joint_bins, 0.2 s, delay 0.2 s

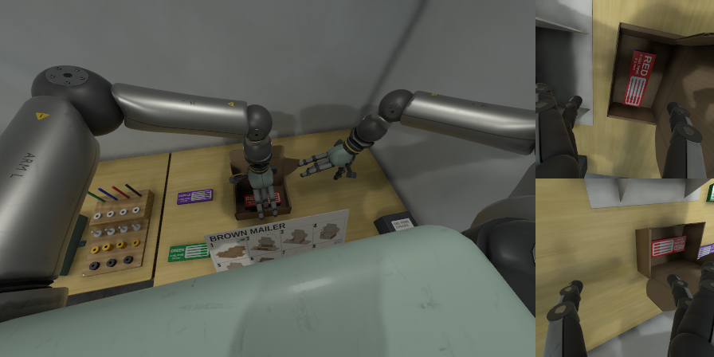R joints 85 73 -99 112 -63 10 45, 444 -298 967, 1 38 -92, 9 92 38, 125, tips 0 -73 146, 23 101 130, 0 70 148, -23 101 130. L joints 96 1 -109 98 -69 5 8, 425 -58 959, -4 -1 -100, 100 4 -4, 126, tips 0 73 146, 23 -101 131, 0 -71 148, -23 -103 129. Torso joints 825. Base. Head -12 58. Camera 122 -18 1538, 52 -11 -85, -21 -98 0

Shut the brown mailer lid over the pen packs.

130 123 129 121 123 133 134 236 128 129 128 128 128 128 128 126 127 128 128 128 129 132 135 127 123 136 150 237 128 126 128 128 128 128 128 130 128 128 128 128 126 128 128 128 128 128
